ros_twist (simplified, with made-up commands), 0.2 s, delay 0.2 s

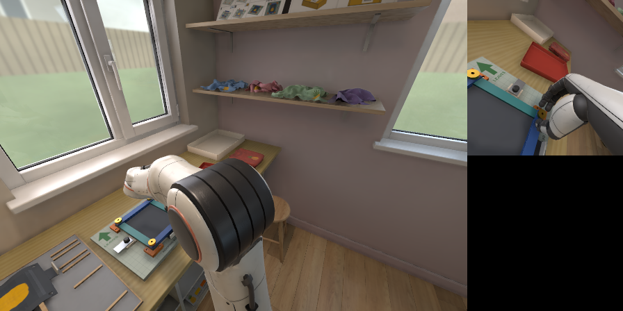R 567 -117 866, 1 0 -100, 28 -96 0, 31, tips 21 40 177, 33 92 178, 9 92 178, -14 57 94, -30 55 85. Base. Camera 8 95 1452, 64 -59 -49, -68 -73 0

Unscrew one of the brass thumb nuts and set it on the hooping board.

twist: {linear: {x: -0.002, y: 0.001, z: 0.000}, angular: {x: 0.00, y: 0.00, z: -0.04}}
gripper: {position: 0.031}
thumb: {thumb_x: 0.000, thumb_y: 0.000, thumb_z: 0.000}
index: {index_x: 0.000, index_y: 0.000, index_z: 0.000}
middle: {middle_x: 0.000, middle_y: 0.000, middle_z: 0.000}
ring: {ring_x: 0.000, ring_y: 0.000, ring_z: 0.000}
little: {little_x: 0.000, little_y: 0.000, little_z: 0.000}
cmd_vel: {linear: {x: 0.000, y: 0.000}, angular: {z: 0.00}}
